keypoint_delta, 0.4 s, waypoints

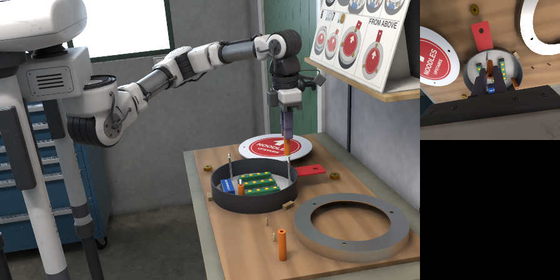R 160 392 1042, 0 100 0, 13 0 -99, 15. Base. Camera 564, -3 35 94, 100 10 0

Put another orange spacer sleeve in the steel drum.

R502508509505500487501500516 B500500500
